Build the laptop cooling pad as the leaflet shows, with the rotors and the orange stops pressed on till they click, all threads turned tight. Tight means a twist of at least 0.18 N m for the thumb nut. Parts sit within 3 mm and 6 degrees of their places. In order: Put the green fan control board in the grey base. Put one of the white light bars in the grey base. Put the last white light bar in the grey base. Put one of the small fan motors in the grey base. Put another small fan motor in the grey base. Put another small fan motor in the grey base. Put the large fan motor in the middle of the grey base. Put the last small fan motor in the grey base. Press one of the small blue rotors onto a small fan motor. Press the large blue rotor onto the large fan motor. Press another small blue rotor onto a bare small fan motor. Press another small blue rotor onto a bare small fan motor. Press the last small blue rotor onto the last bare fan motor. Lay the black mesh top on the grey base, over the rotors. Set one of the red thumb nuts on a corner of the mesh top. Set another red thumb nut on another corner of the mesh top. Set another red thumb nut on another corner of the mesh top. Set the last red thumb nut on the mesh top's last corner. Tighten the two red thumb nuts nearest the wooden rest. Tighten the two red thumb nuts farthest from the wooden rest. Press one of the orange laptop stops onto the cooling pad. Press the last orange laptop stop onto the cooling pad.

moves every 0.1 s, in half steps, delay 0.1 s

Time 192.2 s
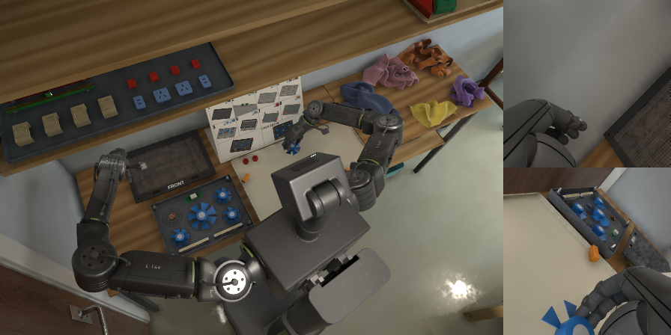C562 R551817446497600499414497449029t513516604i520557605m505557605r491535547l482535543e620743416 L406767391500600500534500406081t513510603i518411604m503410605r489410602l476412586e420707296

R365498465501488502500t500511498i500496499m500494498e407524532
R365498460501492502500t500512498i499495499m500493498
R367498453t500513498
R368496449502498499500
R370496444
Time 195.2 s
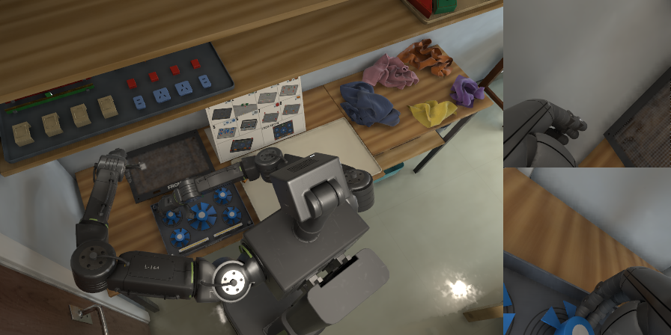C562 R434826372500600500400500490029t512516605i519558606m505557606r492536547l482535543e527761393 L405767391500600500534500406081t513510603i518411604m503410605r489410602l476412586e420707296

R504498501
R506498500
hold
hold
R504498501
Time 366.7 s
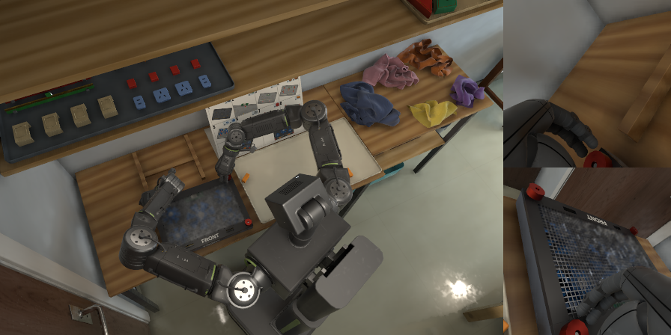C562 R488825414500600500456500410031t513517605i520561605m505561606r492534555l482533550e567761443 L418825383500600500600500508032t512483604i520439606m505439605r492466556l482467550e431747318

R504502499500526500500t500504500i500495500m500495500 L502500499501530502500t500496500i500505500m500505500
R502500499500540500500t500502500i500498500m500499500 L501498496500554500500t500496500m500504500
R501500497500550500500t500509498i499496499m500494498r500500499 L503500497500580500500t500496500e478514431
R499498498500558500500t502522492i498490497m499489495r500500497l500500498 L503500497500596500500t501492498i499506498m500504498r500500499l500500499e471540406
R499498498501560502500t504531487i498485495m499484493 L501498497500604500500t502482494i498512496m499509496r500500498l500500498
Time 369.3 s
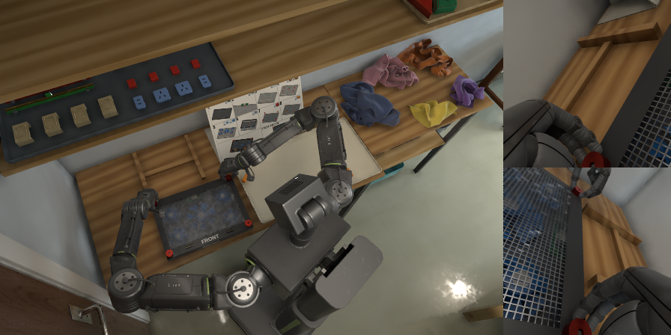C562 R489826413500600499400500509016t510524604i521553605m505553605r491536547l482535543e576755444 L418826383500600500498500400017t513476604i521447605m505446605r491464547l482465543e426756291

Rt508525491i497489496m500490496 Lt500482493i497510496
Rt508524491 Lt500479493i498512496m501509496
R499498498501502502500 L504498499500502500500t500478492m501510496
R501498496500512500500 L504498499500512500500t501474489i498515494m500512494
R501498496500524500500t508528488i497488495m499489495 L504496499500524500500t501473489
R501498496500532500500t509530487i497487495m499488494 L504496499500534500500t501474489
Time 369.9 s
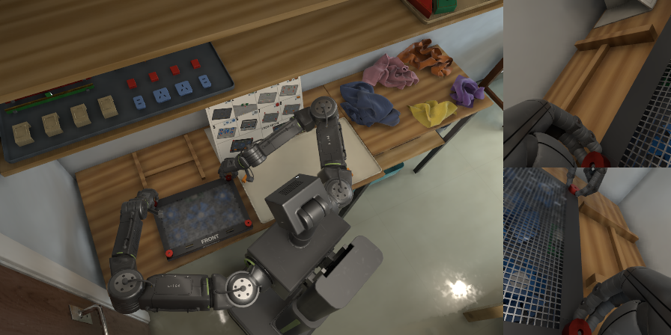C562 R489826413500600499401500512017t511523604i520553605m506553605r491536547l482535543e576756444 L418826383500600501495501400017t513476604i521447605m504446605r491463547l481465542e426757290

R501498496500536500500i498486494m499487494 L504496499500536500500t500473489
R501498496501528502500t510533484i498484494m500486493 L504496499500528500500
Rt510534483
Lt500475490i497513495m501511495
R499496496500502500500t511533484 Lt499476491i497512496
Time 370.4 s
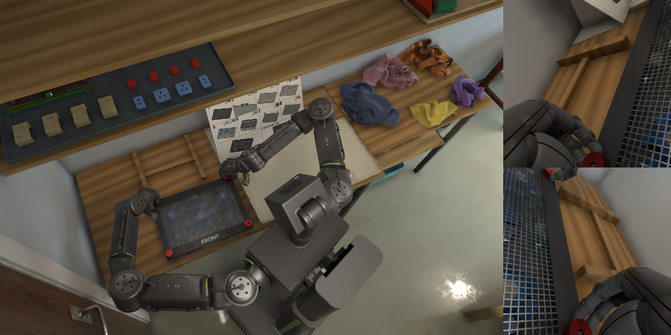C562 R489826413500600500405500531016t510524604i521553605m506553605r491536547l482535543e573758444 L418826383501600500475500403016t514476604i521448605m503447605r491463547l481465542e426761291

Lt499477491
Rt511531486i497485494m498486494 Lt499478491m501510496
Rt511530487i497487495m498487494 Lt498478492i497512496
R499498496500506500500t511528488m499488495 L504498499500506500500t498479492i498511496m502509496
R498498494500518500500t512527489i497488496m500489496 L504498499500518500500
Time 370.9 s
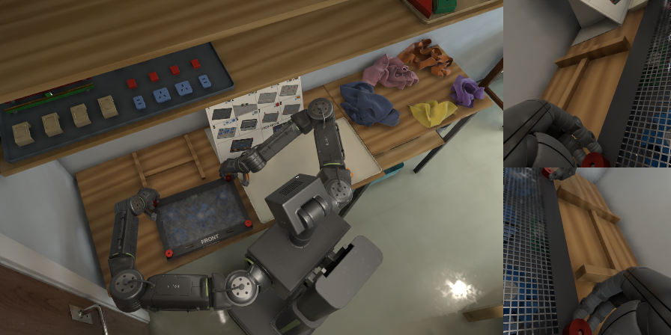C562 R489826413500600500405500532016t510524604i521553605m505553605r491536547l482535543e573758444 L418826383501600500474501403016t513476604i520448605m504447605r491463547l481465542e426762291

R498498494500530500500 L503498497501528502500t498480493m501509496
R498498494500538500500 L503498497501536502500i498509497
R499498496501534502500t511526489m500489495 L501498497500532500500
L502498499500522500500
Rt511525490 Lt498477492m500510496
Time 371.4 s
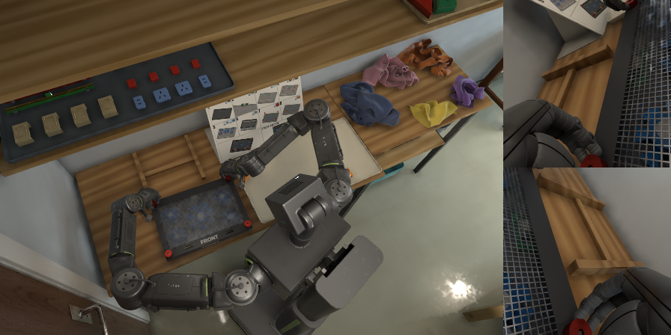C562 R489826413500600500413500549017t511524604i520553605m505553605r491536547l482535543e569760443 L418826383500600501457501410016t513476604i520449605m505446605r491463547l481465542e426764293

R499498498500504500500t512526489i498487495 Lt498476490i498510496
Rt512527489 Lt498475490m500511495
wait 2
L499498498500504500500
L499498498500508500500e501496508
L499498498500510500500
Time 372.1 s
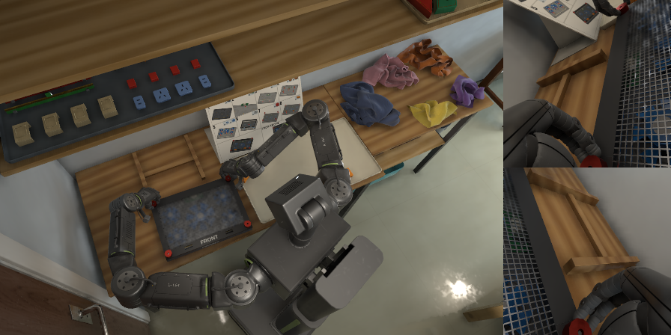C562 R489826413500600500415500552017t511524604i520553605m505553605r491536547l482535543e569760443 L418826383500600501453501412016t513476604i519449605m506446605r491463547l481465542e426765294

Rt513528488i497487495 L499498498500512500500t497476491m499510496
hold
Lt496476490m500511496
hold
hold
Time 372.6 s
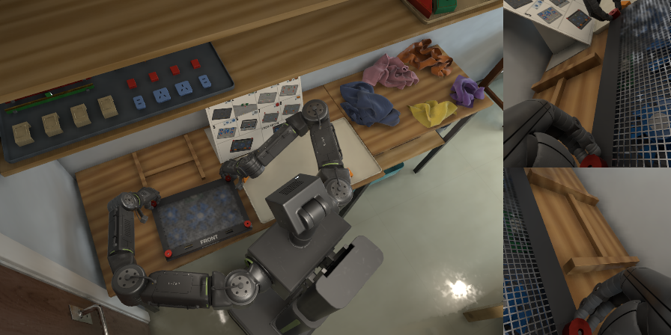C562 R489826413500600500415500552017t511524604i520553605m505553605r491536547l482535543e568760443 L418826383501600501448501415016t514476604i519449605m505446605r491463547l481465542e426765296

Rt513529487i497486494m499488494 Lt495477491i499510497
hold
Lt494478491i499509497m499510496
Rt513533484i498484494m500487494 Lt494479492i499509497
Rt513535482i498482493m500486494 Lt494480492i499508497
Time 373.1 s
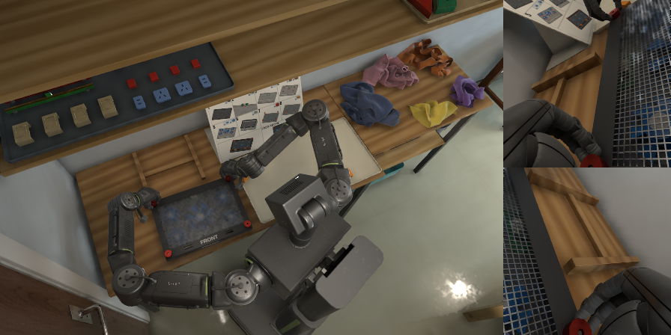C562 R489826413500600500415500552017t512524604i519554605m504553605r491536547l482535543e568760443 L418826383501600501448501415016t514476604i519449605m506446605r491463547l481465542e426765296

Rt513536481m500485493 Lt494481493
Lm500509496
Rt512535482 Lm500510496
Rt512534483m500486494 Lt494479492
L499498498500504500500t494477491i499509497m500511495
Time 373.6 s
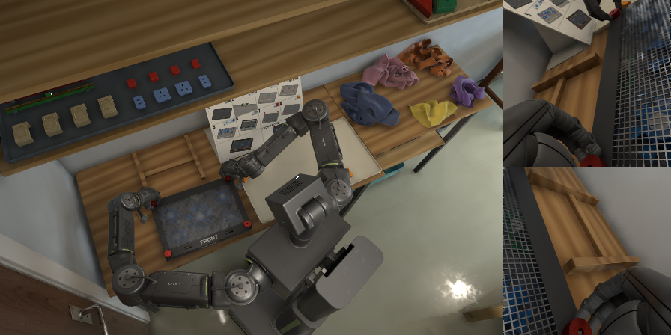C562 R489826412500600500415500552016t512524604i519554605m504553605r491536547l482535543e568760443 L418826383501600501448501415016t513476604i519449605m505446605r491463547l481465542e426765296

Rt512533484i498483493m501487494 L497498499500508500500t494476490
Rt512532484 L497498499500512500500m500512495
Rt512532485 L499498498501512502500
Rt511531485 Lt495477490
Ri498484494m499488495 L501498497498506501500
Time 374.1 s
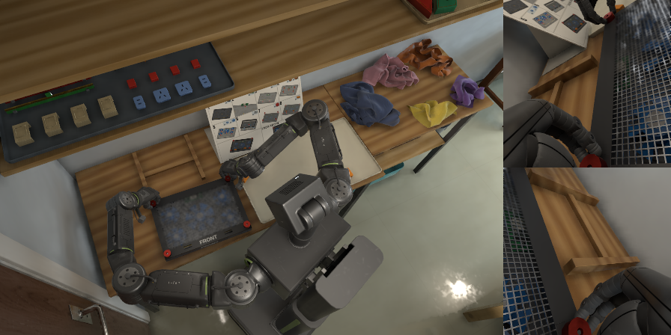C562 R489826413500600500415500552017t513524604i519554605m505553605r491536547l482535543e568760443 L417826383500600501443501418016t512475604i520449605m505445605r491463547l481465542e426765297

R501498497
L502498499500502500500
Rt511530486
hold
Lt494478491
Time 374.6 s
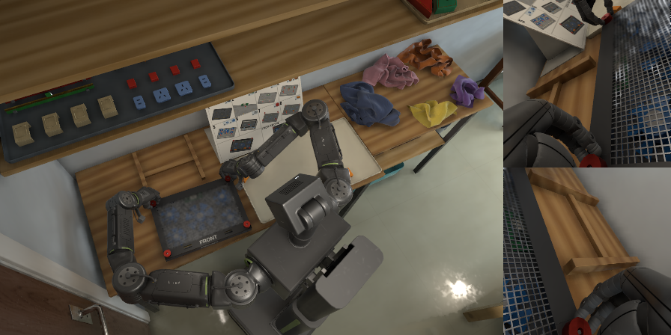C562 R489826412500600500415500552017t513524604i520554605m504553605r491536547l482535543e568760443 L417826383500600501442501419016t512475604i520449605m505445605r491463547l481465542e426766297

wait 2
Rt510529487m501489495 L500498500500506500500
L498498501500510500500t494479492i499508498m500512495
L498498501500512500500
L499498498498512501500
Lt494481492i499507497m500511495
Lt493482493i499506498m500509496
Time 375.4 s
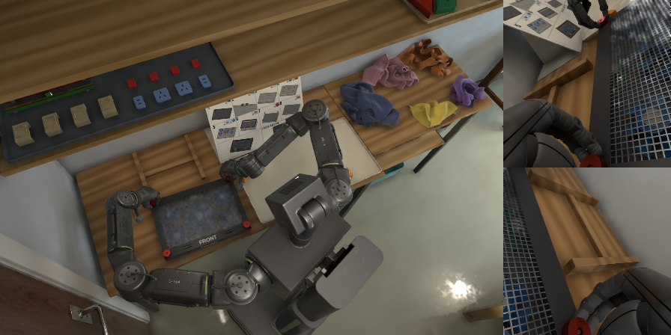C562 R489826412500600500415500552017t513524604i520554605m506553605r491536547l482535543e568760443 L417826383501600501438501422016t512476604i520449605m506445605r491463547l481465542e426766299

Lt494484494
Lt495480492i498508497m499512495
Lt495478491i498509497m499513495
Lt495477490i498510496m499514494
Lt496475489i498511496m500515494
Lt496474489m500515493
Lt496474488
hold
Lt496476489m499514494
hold
L500498500500504500500t495478491i499510497
L498498501500508500500
L498498501500510500500
L500498500501512502500t495479491i498508497m501513494
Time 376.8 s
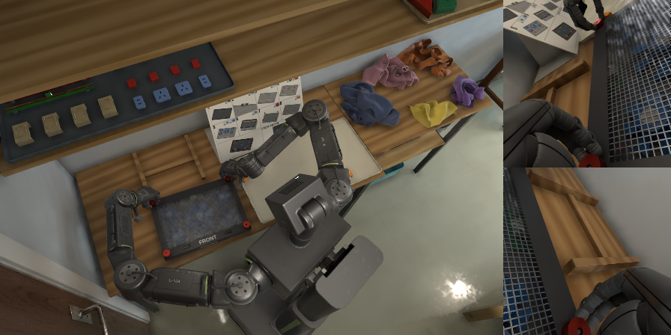C562 R489826412500600500415500552017t513524604i520554605m506553605r491536547l482535543e568760443 L417826383501600500435500424015t512475604i521449605m504445605r491463547l481465542e426767300

L500498500501510502500t494481492
Lt494482493i498506498m501513495
L502498499500504500500t494481492i498508497
Lt494479491
Rt508529487
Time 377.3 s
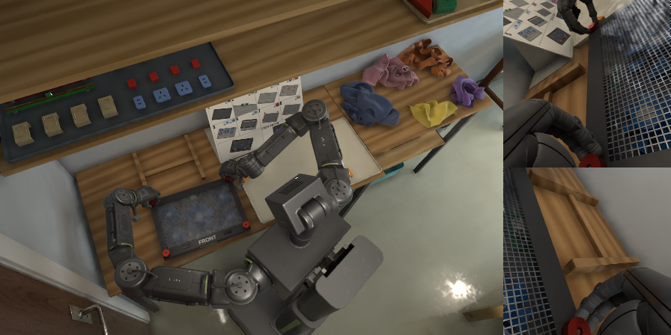C562 R489826412500600500415500552017t514524604i520554605m506553605r491536547l482535543e568760443 L417826383500600500431500427015t512475604i520449605m506444605r491463547l481465542e426767301

Lt495478491i498509497m499514494
hold
Lt495477490m499515493
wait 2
L498498501500506500500
L498496501500508500500
L498498501500512500500
L500498500500512500500
hold
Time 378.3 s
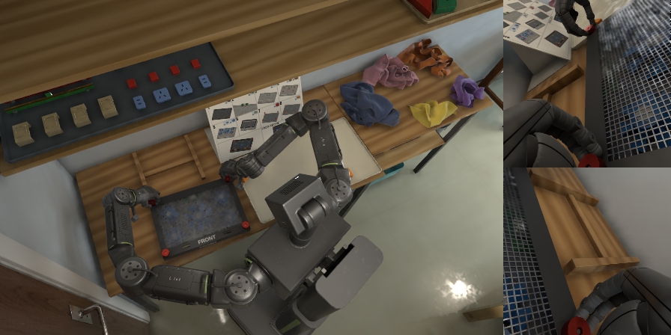C562 R489826412500600500415500552017t514524604i520554605m506553605r491536547l482535543e568760443 L416826383501600500429501430015t513474603i520449605m505444605r491463547l481465542e426767302

hold
Li498510497m500517493
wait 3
Lt494479491i498508497m500515494
hold
Lt493481492i499507497m500514494
Lm500515493
hold
Lt494479491m501516493
L500496500500504500500t494477490i498508497
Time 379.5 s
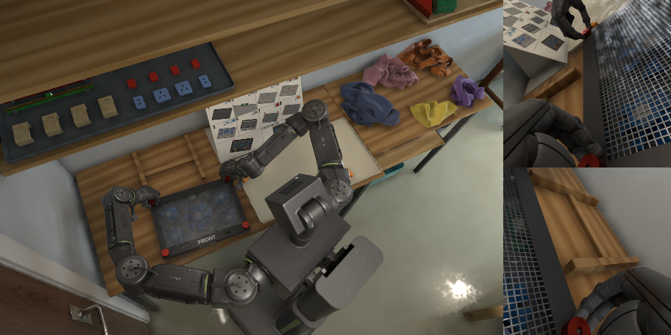C562 R489826412500600500415500552017t514524604i520554605m506553605r491536547l482535543e568760443 L416826383501600500426501432014t512474603i521450605m504444605r491463547l481465542e426768303

L498496501500508500500m500517493
L498496501500510500500m499516493
L498496501501512502500
Rt507529487m499488495 L500498500499512503500
Lt494479491i498507498
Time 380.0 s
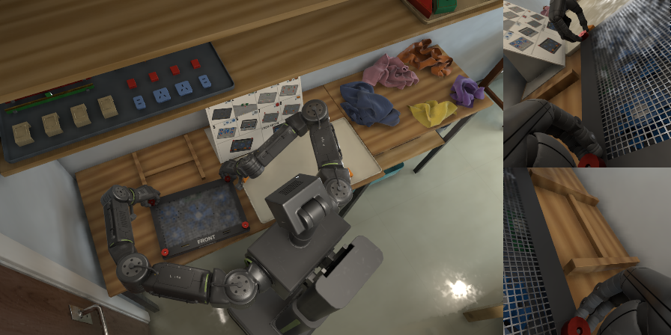C562 R489826412500600500415500552017t514524604i520554605m506553605r491536547l482535543e568760443 L416826384501600501424501435014t513474603i521450605m505444605r491463547l481465542e427768305

hold
L501496497500502500500
Lt493480492m500514494
hold
Lt493482492i499506497
L502498499
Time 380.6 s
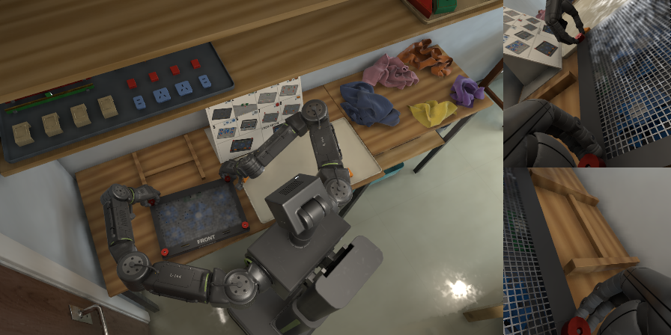C562 R489826412500600500415500552017t513524604i520554605m506553605r491536547l482535543e568760443 L416826384501600500422501438014t512473603i521450605m505443605r491463547l481465542e427768306

Lt493483493i499506498
Lt493480491i498507498m500517492
Lt494476489i498509497m500519491
hold
Lt496482493i498506498m499514494
R501498497500502500500 L501502497500500500500t498494498i499501499m498505498
R501498496500506500500 L499504498500496500500t505502501i501494502m498500500
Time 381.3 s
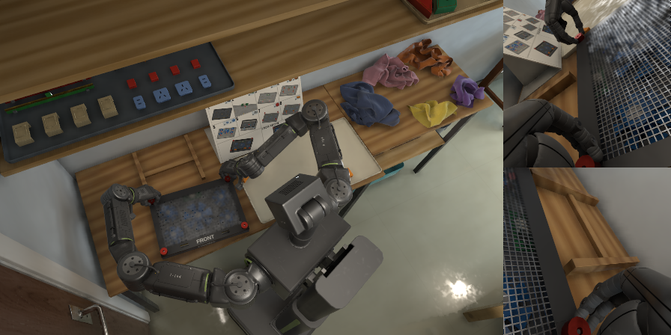C562 R489826412500600500415500552017t514524604i520554605m505553605r491536547l482535543e568760443 L416826384501600500422501438010t508472603i519455603m509443605r491463547l481465542e427768306

R501498496500514500500 L499504498500488500500t504502501
R501498497500522500500e478496497 L499504498500478500500m499501500e496494489
R501498497500532500500e466488493 L501504497500470500500
R501498497500536500500e461478492 L499504498500468500500
R501498497500528500500 L499504498500476500500t501500500m498503500
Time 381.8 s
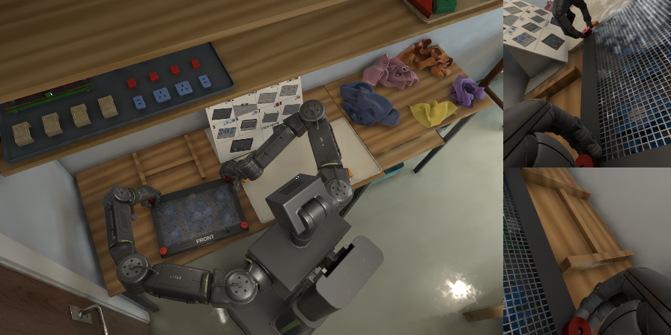C562 R489826412499600500421500561017t512525604i520554605m505553606r491536547l482535543e565760443 L416826384501600501428501430016t512474604i520450605m507441605r491463547l481465542e426767303

hold
Lm498504500
Lm498505500
hold
Rt512527488m499486494 Lm498506500
R500500500t507515496i498492498m499493498 Lm498506499
R500504500499500498500t499500500i500499500m500499500e496488499 Lm498507499
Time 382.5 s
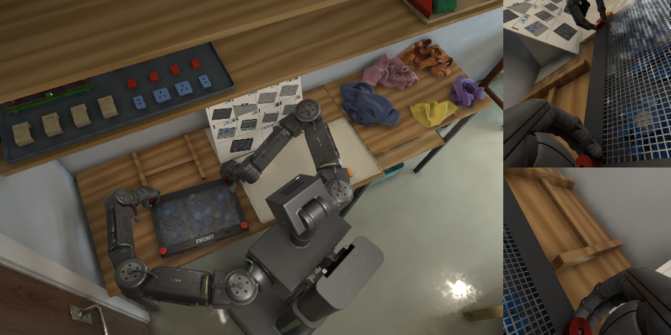C562 R489826412499600500428499570017t510525604i520554605m506554606r491536547l482535543e561758442 L417826384501600501435501424016t513474604i520450605m506441606r491463547l481465542e426767301

R500506500499494498500t500499500i500501500m500501500e500488500 Lm498507499
R502506499499484498500i500501500e509488501
R502506499500476500500 Lm498507498
R500504500500468500500 Lm498507498
R500504500500472500500 Lm498508498
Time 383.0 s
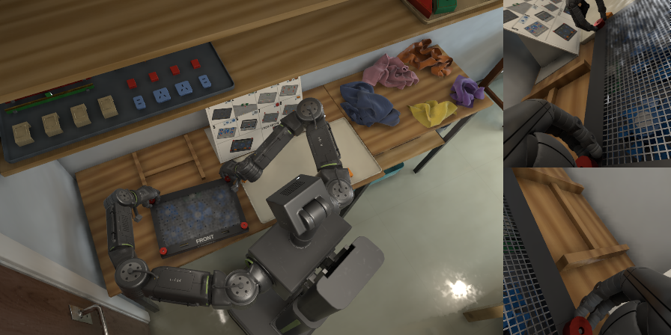C562 R489826412499600500422500563020t509523604i520556605m506555605r491536547l482535543e562756442 L417826384501600501435501424016t513474604i520450605m505442606r491463547l481465542e426767301

Rm500501501
hold
hold
Rt503501500i499498499m500499499r500497508l501498507 Lm499508498
Rt504507499i499496499m500496499r500498507l501498506
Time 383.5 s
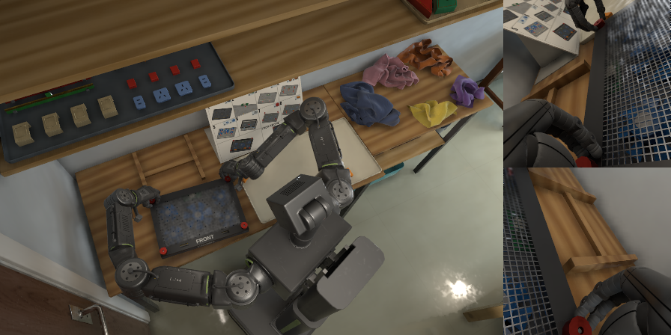C562 R489826412499600500416499555020t510523604i520556605m505555606r491536547l482535543e565756443 L417826384501600501435501424016t513474604i520450605m505442605r491463547l481465542e426767301

Rt504513497i499493498m500493497r500499503l500499503 L493502498t500503500i500497500m499505498
Rt504519494i499489497m499490496r500500498l500500498 L491498503499496503500t500509500i500488500m499499499r500500501l500500502
Rt503519494 L487494507499492503500t500509501m499497499r500503503l500501503
Rt503517495i499491498m500492497r500500498l501501498 L489492506498484501500t500507501m499498499r500502506l501502505
Rt503515496i499493498m500494498r500500498l501501498 L496490501500470500500m500498499r500501503l501501503
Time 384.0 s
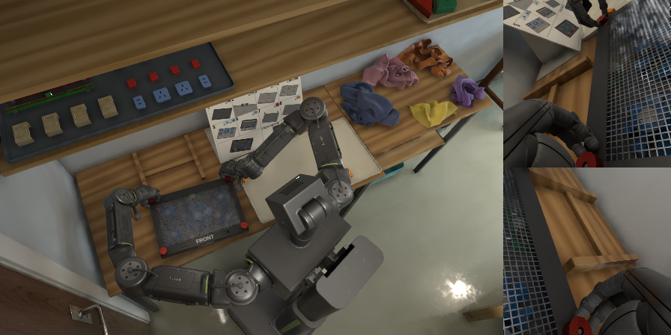C562 R488826412500600500416500554016t510524604i520554605m505553605r492534551l482533546e565755443 L415826385500600500437500422030t513482604i520439605m504439605r491465549l481466545e426767301

Rt503512497i499495499m500496499r500500498 L500492500500442500500m500498500r500500502l501502503
Rt502509498i499497499m500497499r500501498l500500498e498502501 L502496499500414500500t500501500i500499501m501497501r500500502l501501502e498460452
Rt502506498i499498499m500498499r500501498 L502498499500396500500
Rt502503500i500499500m500499500r500501499l500501499 L504498499500392500500m501499500r500500502l500500501
R501504497500498500500i500498500r500501501l500501501 L506498498502396499500m501502500r500500502l500500501e504444488
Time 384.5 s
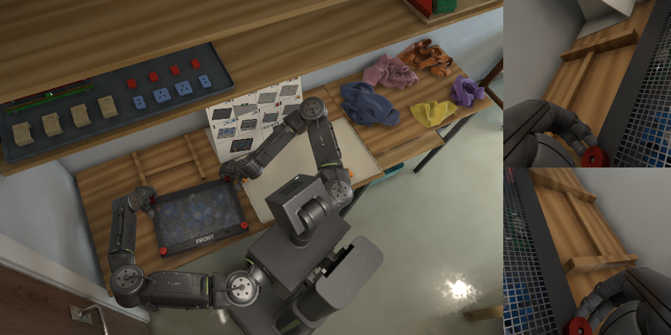C562 R488826412500600500416500555018t510524604i520555605m505553605r492535548l482534544e565755443 L415825385499600499485499401036t512484605i520437606m505435605r491466553l482468549e426761294

Rt502507498i500496499m500497499l500500501 L506498498502400499500e502480493
Rt502509498m500496499r500501500 L504498501502396499500m500501500
Rt502506498m500497499l500500499 L499496503503390501500i499501499
Rt502507498 L497494503503404503500
Rt502508498m500497499r500500499 L498496501504440505500
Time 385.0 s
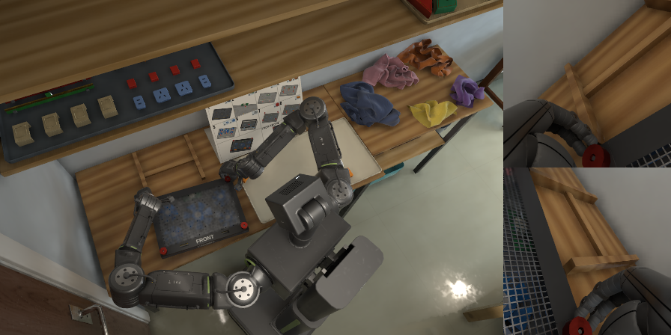C562 R488826412500600500416500554018t510524604i520555605m505553605r492536549l482534544e565755443 L415825385501600499557498418035t512484605i520437605m505436605r491466555l482468550e426755294

Rt502511498i499495499m500496499
Rt502513497i499494499m500495498r500500499 L499498498501492502500
Rl500501499
Rt502511497
Rt502508498i499496499m500497499 L500500500t500497500i500502500m500503500
Rt502506498i499497499 L502504506500502500500t500495500i500504500m500505500
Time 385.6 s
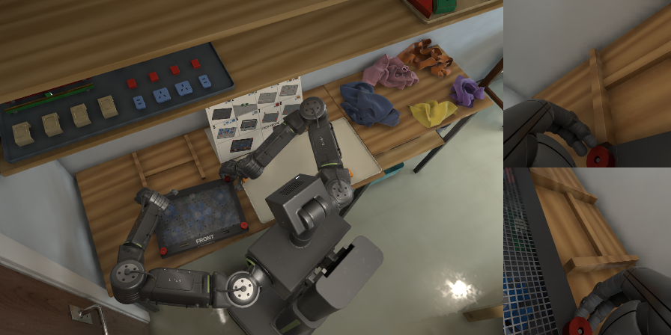C562 R488826412500600500416500554017t510524604i520555605m505553605r492536548l481535543e565755443 L415825385500600500572501430035t512484605i520437605m505436605r491466555l482468550e426756296

Rt501505499m500498499l501499501 L503506509499504498500t500495500m500505500
Rr500500501 L503506509499514498500t500495500i500504500m500505500
Rt502508498i500496499m500497499 L503502503500526500500t500496500i500504500m500505500
Rt502512497i499494499m500495498 L502500499500536500500t500497500i500504500m500503500
Rt502513497m500494498r500500499 L501500497500540500500t500493498i500502500m500503499
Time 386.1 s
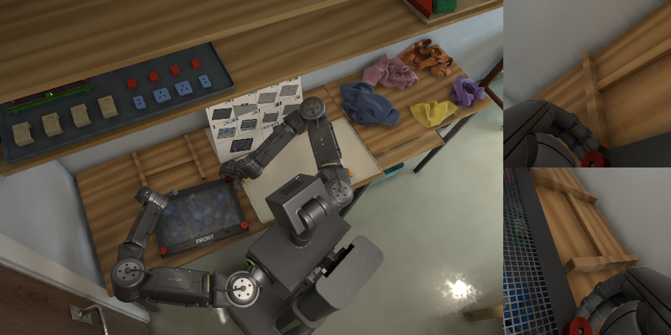C562 R488826412500600500416500554018t510524604i520555605m505554605r492536548l482534544e565755443 L415826386500600500567500425022t513478605i520443605m505443605r491466555l482468550e426756297

Rl500501499 L501500497500530500500t502478492i499508497m500510495r500500498l500499499e501492496
Rt502512497m500495499 Lt503467484i498515494m499516492l501500498
Rt502509498i500495499m500496499 Lt502471487i498513496m499514494r500500498l501500498
Rt502507498i500496499m500497499 Li498514496m499515494r500500498l501500498
Rt501505499i500497499m500498499l500500501 Lt500473488i499513496r500500498l501500498
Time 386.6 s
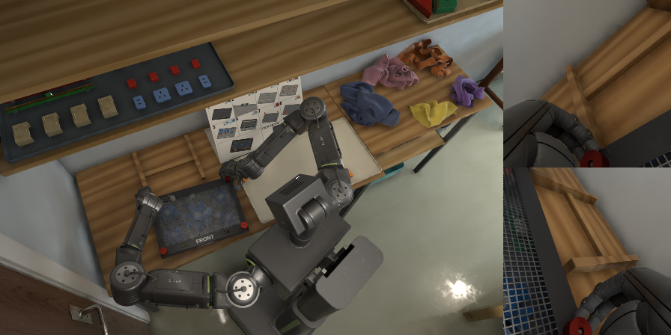C562 R488826412499600500416500554017t509524604i520555605m505553605r492536547l482535543e566755443 L415826386500600500551500414017t515474604i519445604m504445605r491466553l482467548e426755295

Rt501503500i500498500m500499500r500500501l500499502 L500498500t499478491i499511496m501512495r500500498l500500498
Ri500499500r500499503 Lt498477490r500500498l500500498
Rt502505499i499498499l500499502 L500498500500504500500t499473488i498513496m501514494r500500498l500500498
Rt502504499i499498499 L501498502500510500500t500468485i498515495m500516493r500499498l500499498
Rt502503500 L503498501500518500500t500465481i498517493m499518491r500499498
Ri500498500r500500501l501500501 L503498501500526500500t500463480i498518493m499519491r500499498
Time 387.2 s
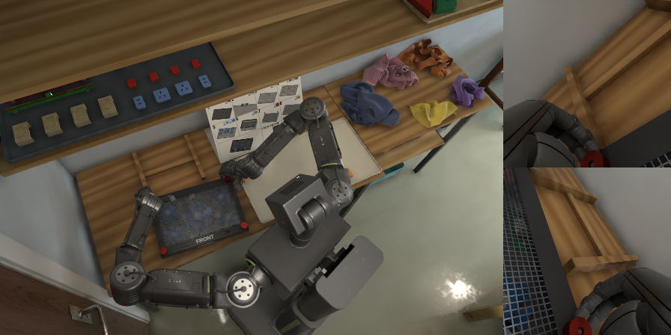C562 R488826412500600500416500554018t510524604i520556605m505554605r492535550l482534545e565755443 L415826386500600500550500413017t516475604i519445605m505445605r492466549l482467544e426755295

Rt502507498i500496499m500497499 L502498499500534500500m500518491l500499499
Rt502506498r500500499l500500499 L502498499500532500500t499464480r500499499
Rt502505499i500497500m500498500l500500499 L504498501t496465481i498517493m499517491
Rt503506499m500498500 Lt493466482i498516494m498516492l500499500
Rt503511498i499496500m500496499 Lt496468484i498516494m498515493
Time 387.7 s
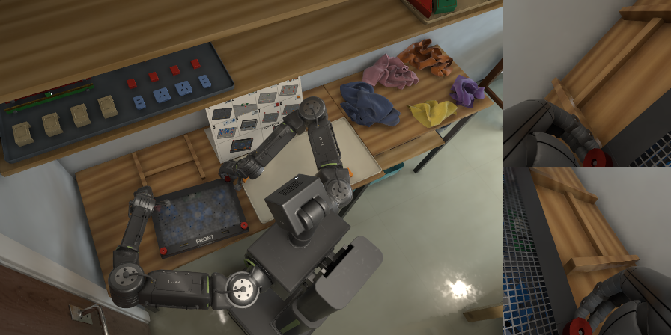C562 R488826412500600500416500554018t509523604i520555605m505553605r492535550l482534545e565755443 L414826386500600499533500406017t517475604i519445605m507446605r492464547l482466543e426755294

Rt503509498i499497499m500497499r499501498l500501499 Lt497470486i499515495m499514494
Rt502506499i500498499m500498499 Lt498472487i499514495m499513494
Rt502504499i500499499m500499499r500500499 Lt498478492i499511497m499510496
Rt501501500i500499500m500499500r501499501l500499501 Lt499492498i499504499m500503499
Rt500499500i500500501m500500501 Lt501500500i499500500m501499500
Rt500498500i500501500m500501500r500500501 Lt501501500i500499500m501498500
Rt500498500i500502500m500502500 Lt500501500i500498500m501497500
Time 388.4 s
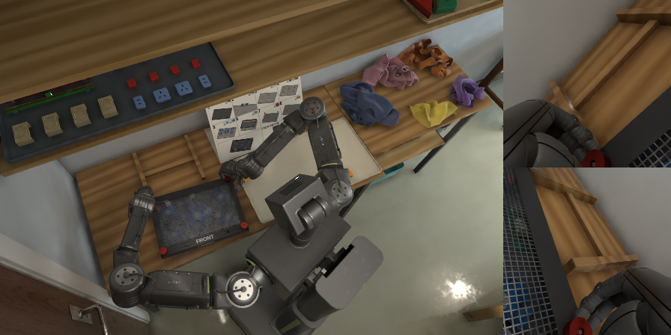C562 R488826412500600500416500554019t509523604i520555605m505553605r492535549l482534545e565755443 L415826386500600500532500405019t514476604i519444605m505446605r492464547l482465543e426755294

Rt500498500i500504500m500503500 L504498501500502500500t500501499i500498500m500498500
Rt501494500i500507500m500508500r500500501 Lt500506499i500494500m500494500r500501501l500501501
Rt502489500i500511500m500512500r500499502l500500501 Lt499510500i500492500m500490500r500501504l500500502
Rt504488501i500512500m500511500r500498503 Lt499508500m500493500r500501503l500501503
Ri500510500m500504500r500498503l500500501 Lt499504500i501498500m500497500r500501506l501502503
